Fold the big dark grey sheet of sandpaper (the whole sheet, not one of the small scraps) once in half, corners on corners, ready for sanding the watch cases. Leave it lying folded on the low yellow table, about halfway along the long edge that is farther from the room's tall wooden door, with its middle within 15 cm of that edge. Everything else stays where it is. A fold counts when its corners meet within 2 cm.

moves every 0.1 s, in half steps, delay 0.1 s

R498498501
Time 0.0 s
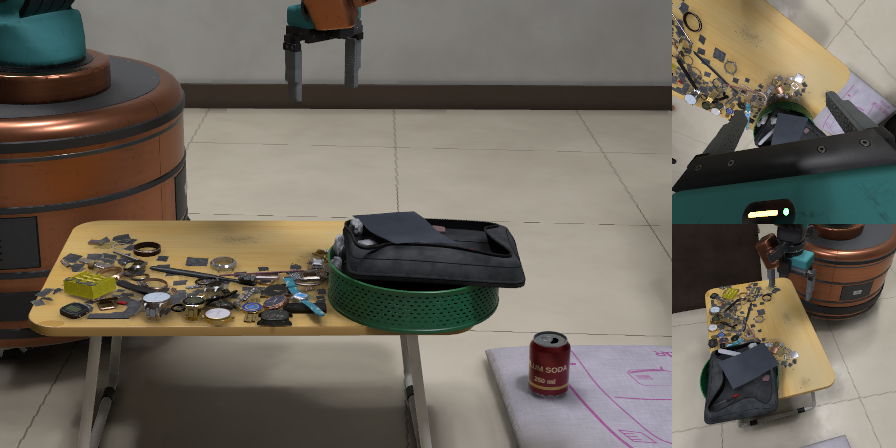C521 R496602653500600500568500574110

R504500502499504498500
R512506504498508494493
R528516506500516488500
R543528508498526482492
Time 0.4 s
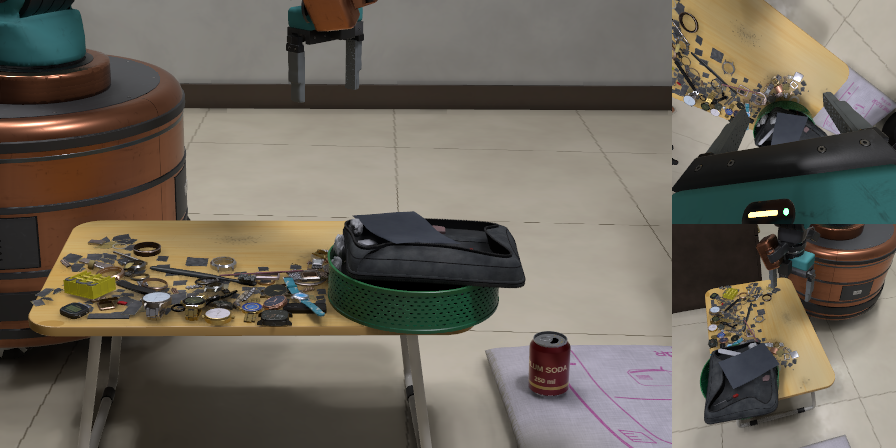C521 R497602654502600499570499571103

R559540510498540475500
R571550511495550467492
R578554509496558464500
R576554508495562463492
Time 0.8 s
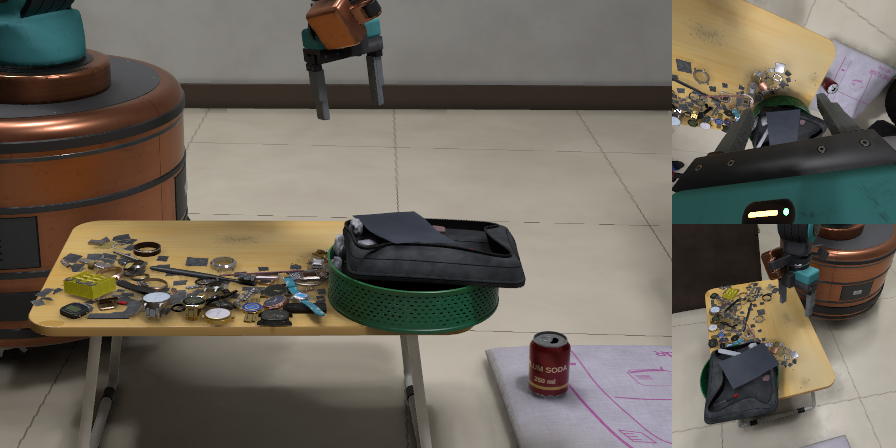C521 R508610655517599496584488553087

R570552502497564462500
R563548497497564462492
R554542491495564463500
R544538491496562464500
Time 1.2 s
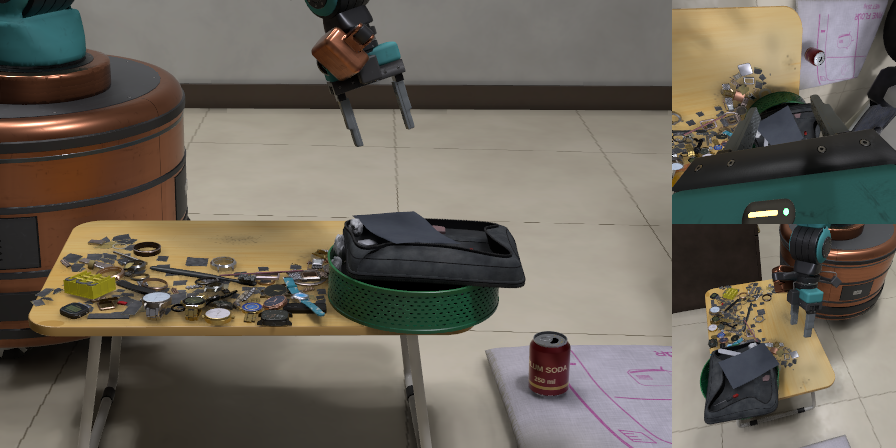C521 R521620656534593484593469518071

R535534487496562464492
R529532486496562464500
R520530482493562464492
R509528477490562463500
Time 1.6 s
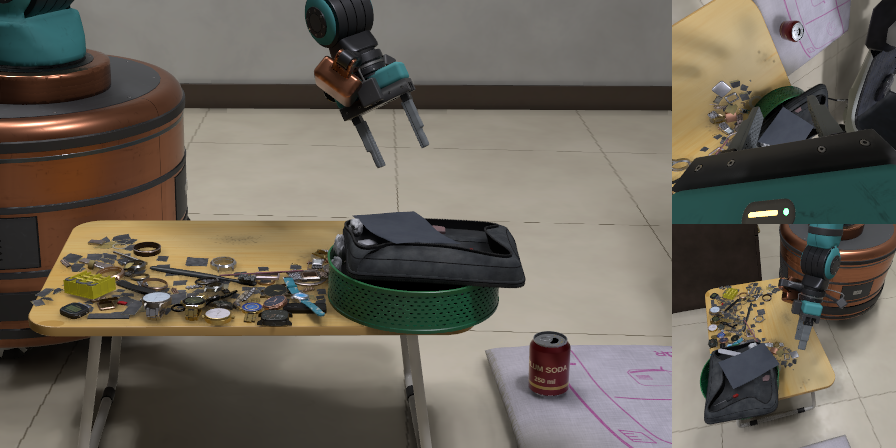C521 R527626653543584467585450484055

R499524477489562462492
R489522476488562463500
R478518476486560464491
R470514476483560463500
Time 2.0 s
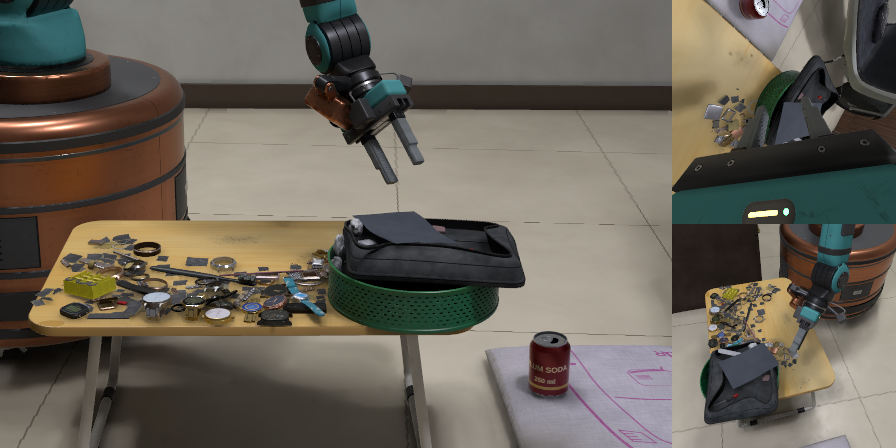C521 R527631649544571445560431460039

R465514475483556463492
R468518476484548468500
R471520474485538474500
R479522475488528482500
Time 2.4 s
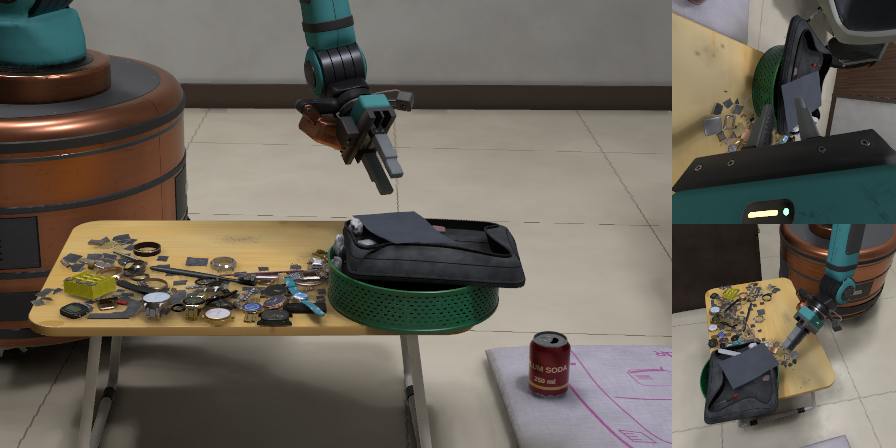C521 R521634645536556425529417452030

R489520479492518488500
R496518483
R501512487
hold
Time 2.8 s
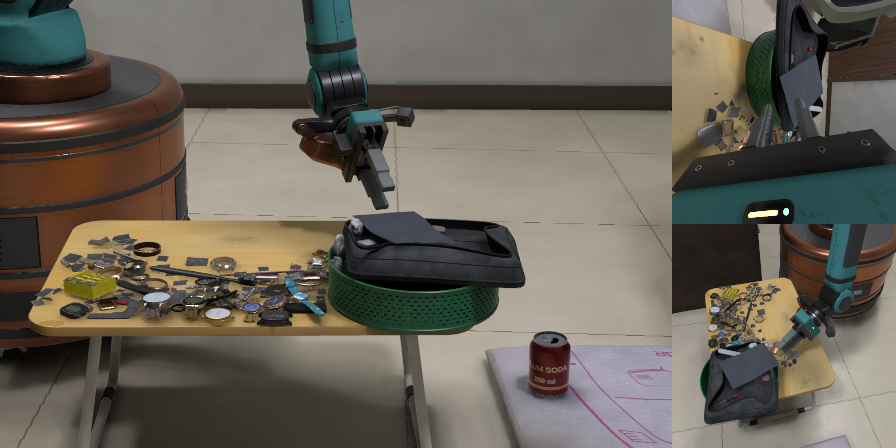C521 R520638641532550420518414453030

hold
hold
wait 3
R497494499
hold
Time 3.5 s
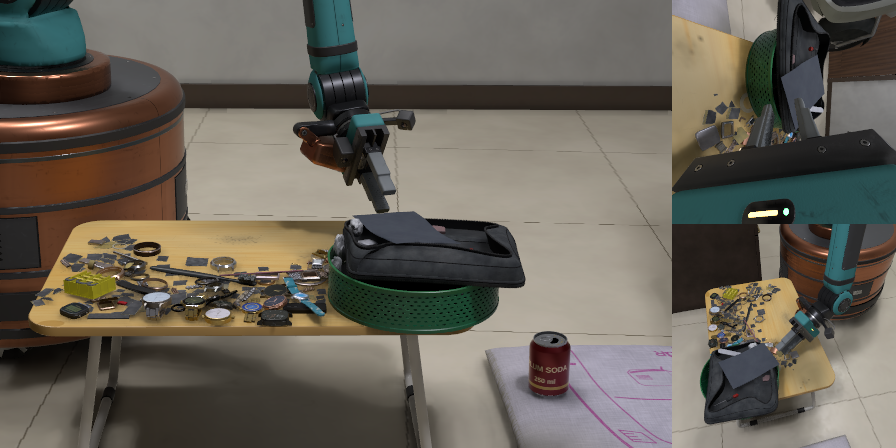C521 R520639640532550420519414453030

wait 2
R500498500
hold
R501498497
R501500490
R502502482
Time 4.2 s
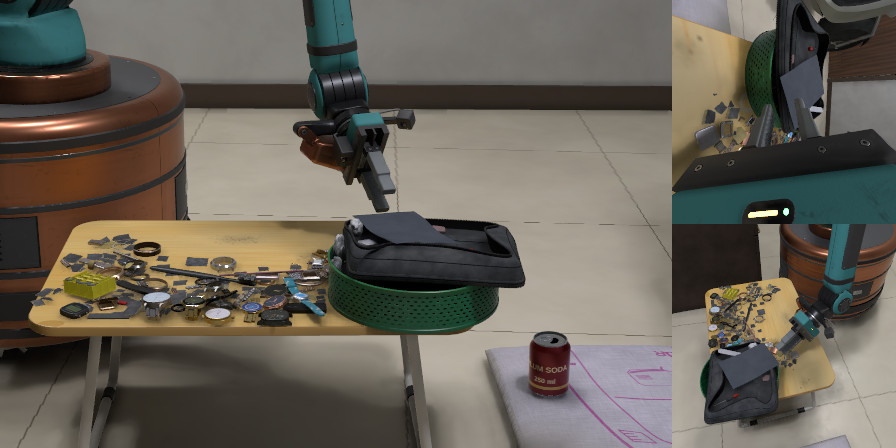C521 R520639640532550420519414453030

R505504471
R506502465499500498500
R508502464
R508500471
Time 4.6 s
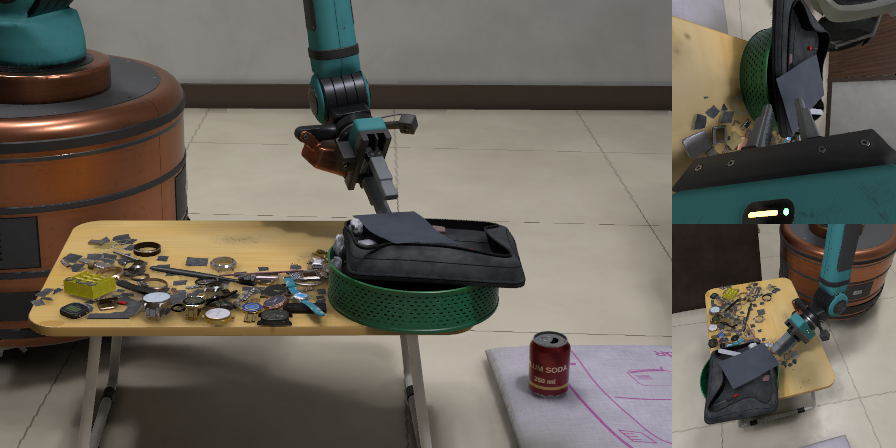C521 R521640636532550420519414453030

R506500480
R502498489
R501498494
hold
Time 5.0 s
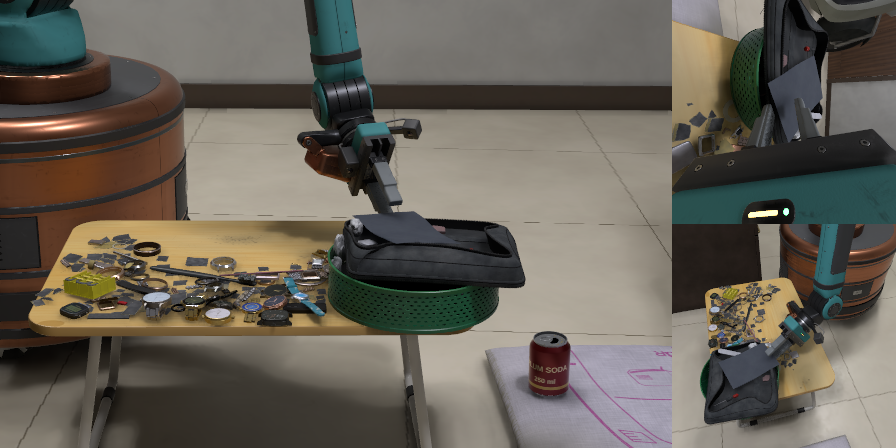C521 R522640632532550419518413454030

R500498500500500500470
hold
hold
hold
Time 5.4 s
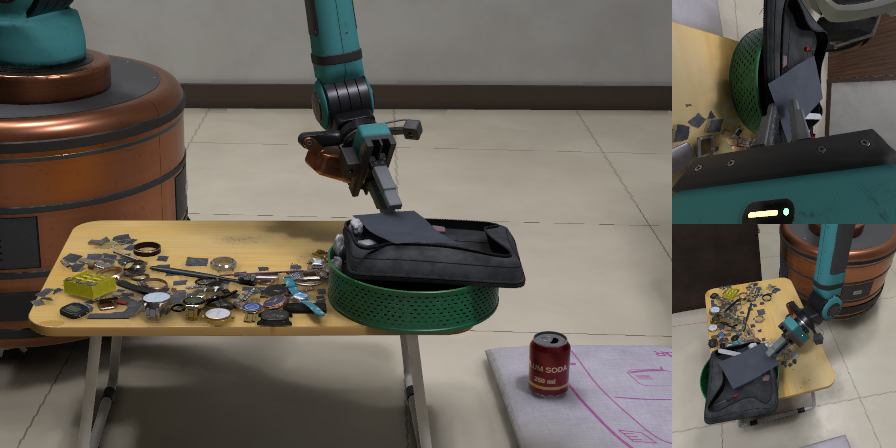C521 R522640632532550419518413454005

hold
hold
R497488499500498500500
R497476499503496501500
R497454499504490502500
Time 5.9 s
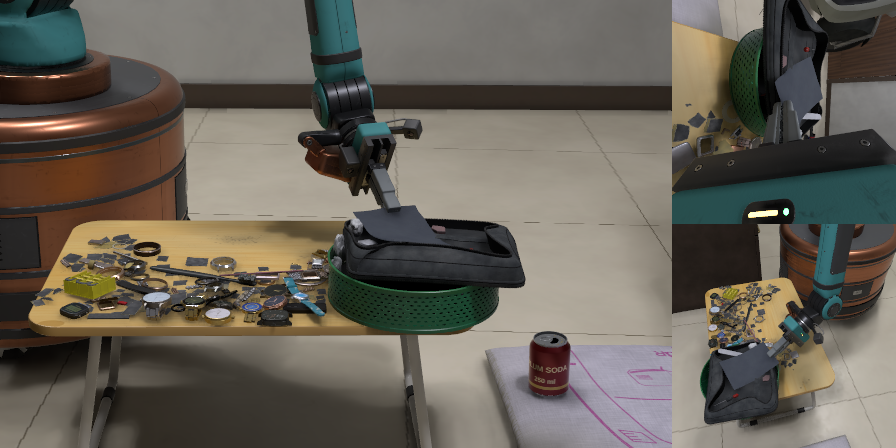C521 R522640632532550420519413454001

R498436501507486503500
R497420502510480505500
R495412503514474507500
R493408504515468509500
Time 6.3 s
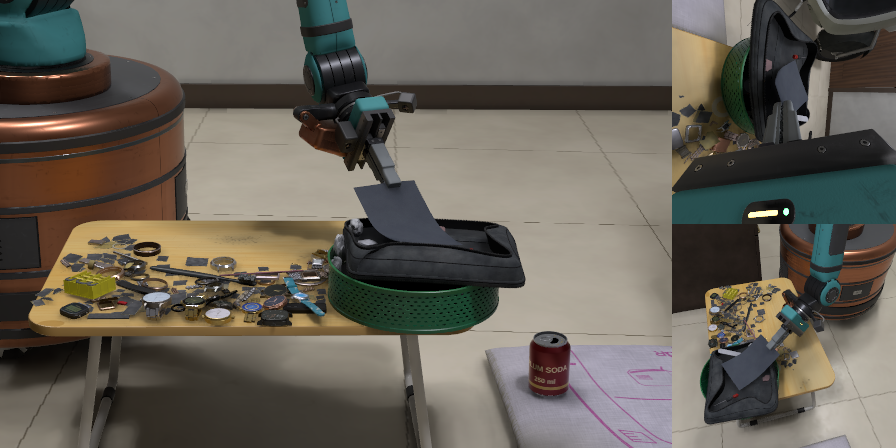C521 R522629632538554425525416452001

R490408507517464511500
R487410509518462512500
R480414513519462514500
R470420520520464516500
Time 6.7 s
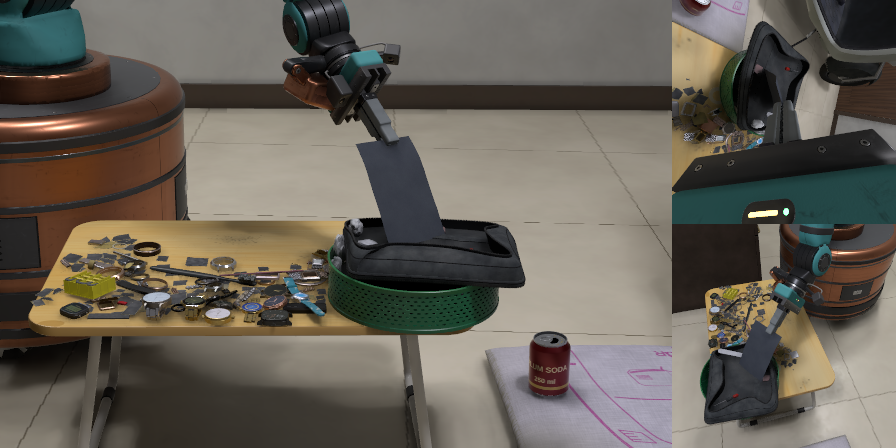C521 R520613633549564441541423451001

R460428526519466519500
R441442538519472521500
R423460550520476523500
R404486565521484525500
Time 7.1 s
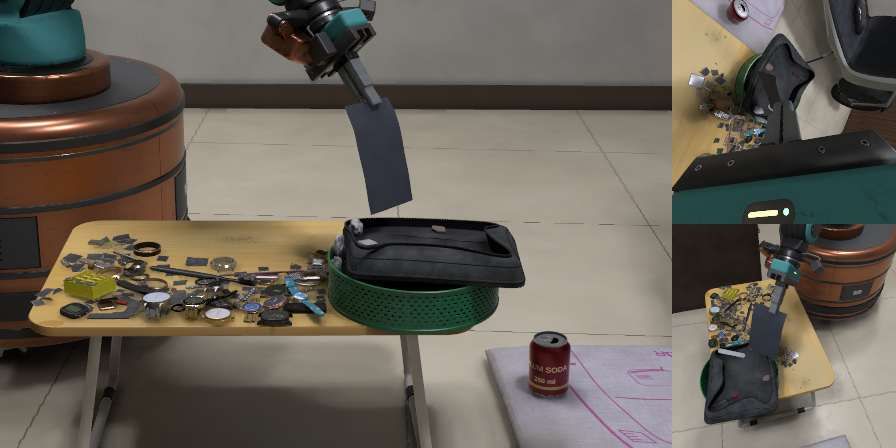C521 R512602638551576459559435453001

R394508571519490526500
R387530576518496524500
R387540576517498522500
R387548576517500522500
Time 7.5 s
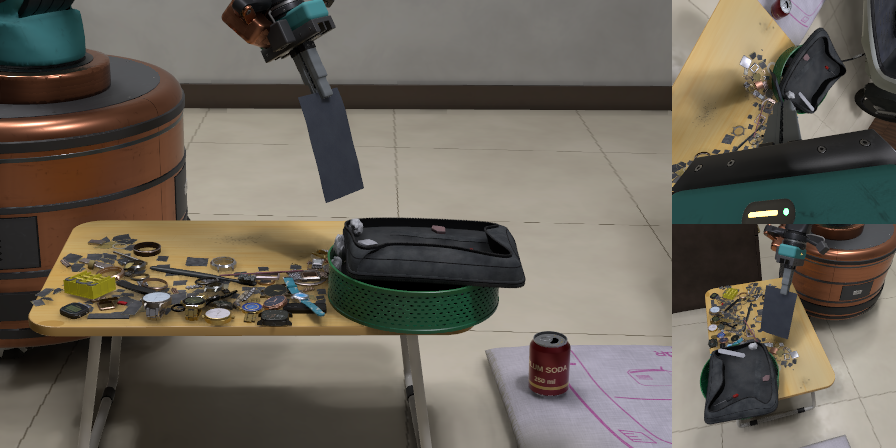C521 R494603651541586471570449450001

R390550574517500522500
R400552570516500521500
R410552563514500517500
R427552550511500514500
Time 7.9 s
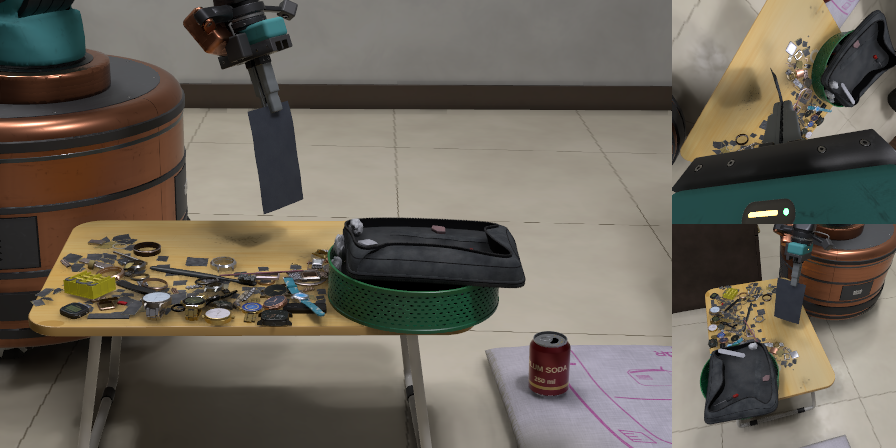C521 R475612663530593479576463446001

R446554538507502510500
R466556522504500507500
R483558511502500503500
R492556505
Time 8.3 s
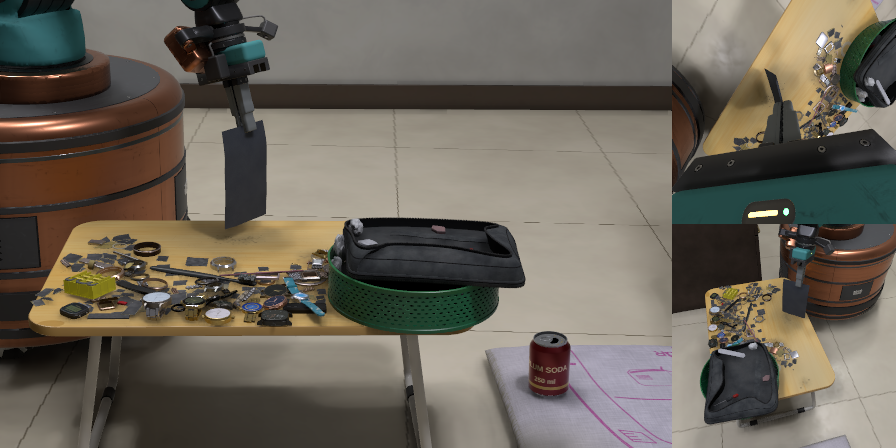C521 R466622669524595482578470444001

R495556503
R493554504
R492556505501500502500
R491554508
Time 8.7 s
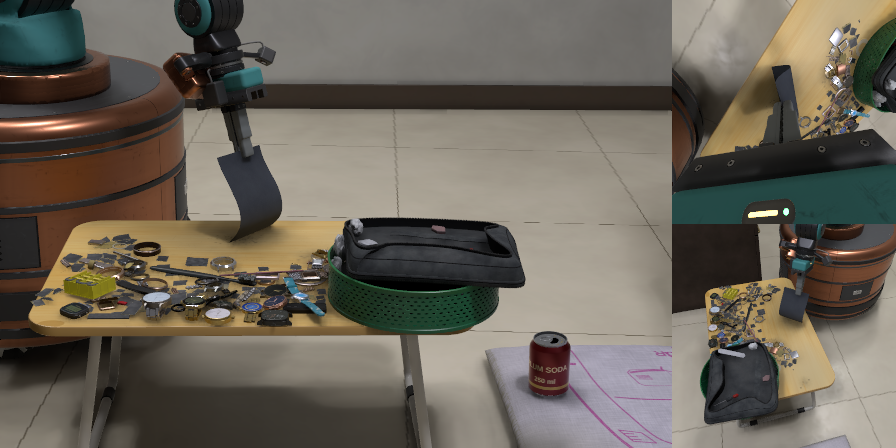C521 R465633670524596483578471444001

R493550507501500502500
R493538504
R497524502
R498512501
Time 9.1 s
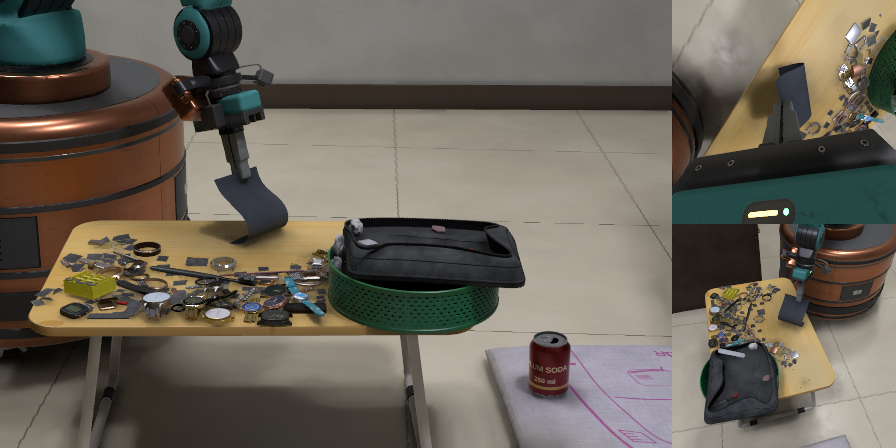C521 R464641671523596483578472444001

hold
hold
hold
R502504499
R505514497498500497500
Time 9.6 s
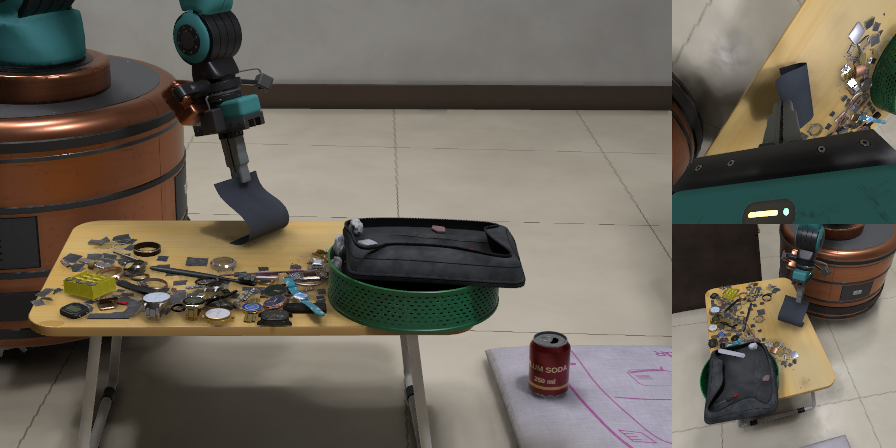C521 R464642671523596483578472444001

R512528492495500492500
R517536486490500485500
R526540481485500481500
R531538478483500478500
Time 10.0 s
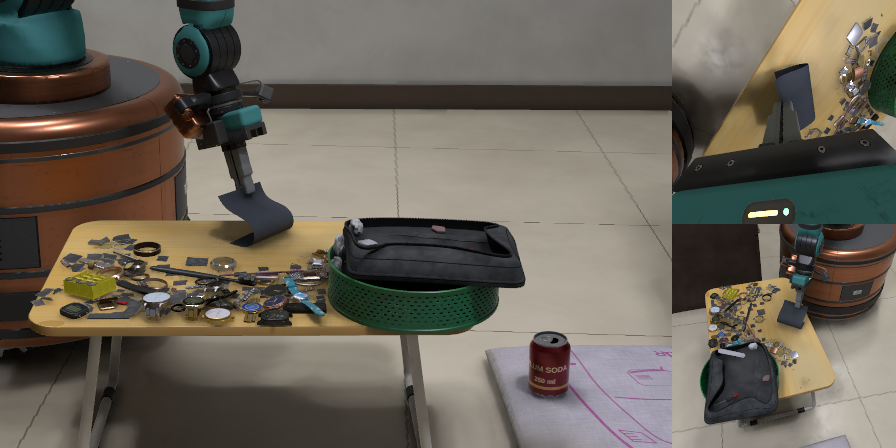C521 R466648669528594480576466445001

R529538479482500476500
R522536483485500477500
R514536489487500480500
R507534496489500483500
